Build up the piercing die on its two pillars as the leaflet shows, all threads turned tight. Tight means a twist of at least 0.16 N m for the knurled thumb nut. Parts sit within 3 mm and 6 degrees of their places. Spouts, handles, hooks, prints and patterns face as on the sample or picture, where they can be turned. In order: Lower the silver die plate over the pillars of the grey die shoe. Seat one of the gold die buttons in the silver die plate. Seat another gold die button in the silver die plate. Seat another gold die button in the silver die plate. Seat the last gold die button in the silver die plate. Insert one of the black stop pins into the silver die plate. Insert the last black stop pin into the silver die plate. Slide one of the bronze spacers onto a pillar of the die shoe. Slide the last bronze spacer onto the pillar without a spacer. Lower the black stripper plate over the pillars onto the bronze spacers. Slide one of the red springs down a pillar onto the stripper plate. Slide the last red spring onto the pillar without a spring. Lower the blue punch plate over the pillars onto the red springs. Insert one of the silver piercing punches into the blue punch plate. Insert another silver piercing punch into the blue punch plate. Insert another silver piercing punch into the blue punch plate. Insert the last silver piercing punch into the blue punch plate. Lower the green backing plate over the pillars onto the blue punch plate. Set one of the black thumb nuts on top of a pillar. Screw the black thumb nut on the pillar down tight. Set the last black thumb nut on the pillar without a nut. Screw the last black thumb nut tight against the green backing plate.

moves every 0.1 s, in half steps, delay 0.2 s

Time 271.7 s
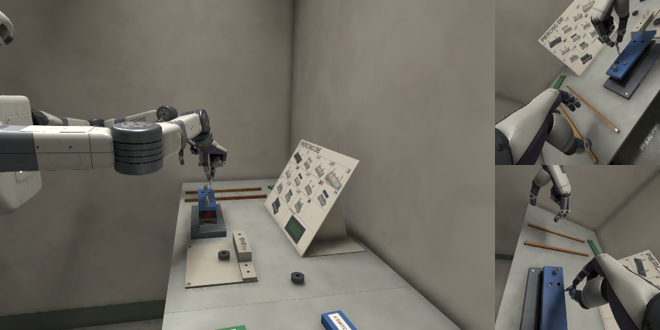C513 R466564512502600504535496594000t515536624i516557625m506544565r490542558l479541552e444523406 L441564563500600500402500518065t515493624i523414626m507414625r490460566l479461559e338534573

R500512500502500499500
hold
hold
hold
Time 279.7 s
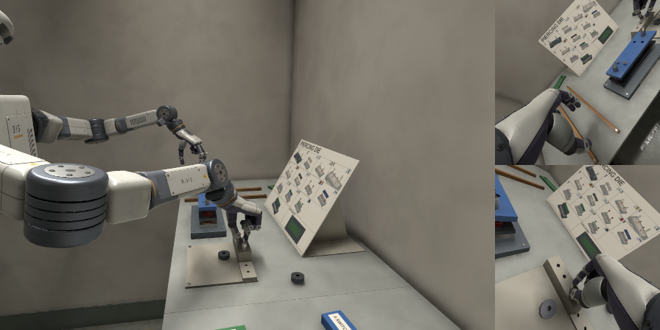C513 R496589440504600503577495564000t515536624i516557626m506544571r490541563l479540558e439533349 L441564562500600500402500518065t515493624i523414626m507414625r490460566l479461559e338534573

Rm500500497r500500497l500500498
hold
R500498500m500500497r500501497l501501498
R500492500
R500480500
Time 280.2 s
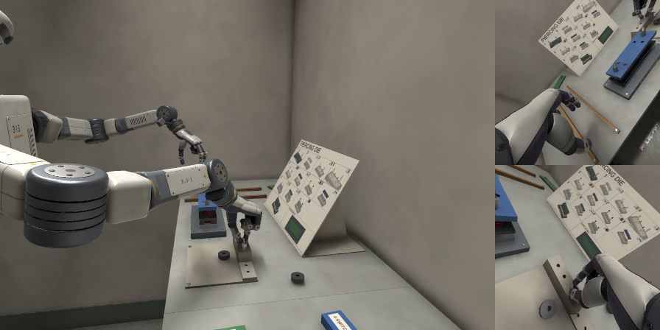C513 R496589440504600503577495564000t515536624i516557626m507544567r490541560l479540554e439533349 L441564562500600500402500518065t515493624i523414626m507414625r490460566l479461559e338534573

R500456500m500500498r500501499l500501499
R499436503500502500500
R487424523500506500500
R472426549500512500500e516468531
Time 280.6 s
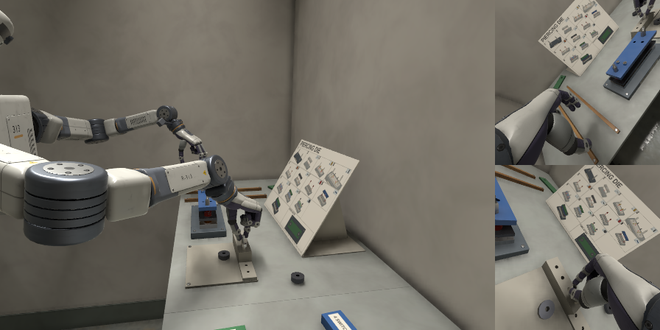C513 R496583440504600503577495564000t515536624i516557626m507544565r490542558l479542553e439530349 L441564562500600500402500518065t515493624i523414626m507414625r490460566l479461559e338534573

R458444577500518500500e524472555
R449464594500524500500e528476575
R445476602498526501500e528490594
R443476604500528500500e525488603
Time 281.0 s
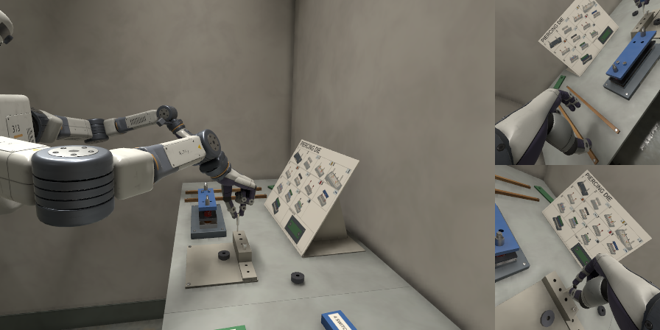C513 R491572450504600503582495557000t515536624i516557626m507544564r490542558l479542553e443525357 L441564562500600500402500518065t515493624i523414626m507414625r490460566l479461559e338534573

R443476604500526500500e519490611
R443478603500526500500e513486611
R445478602500526500500e506486616
R447480597500526500500e498484618
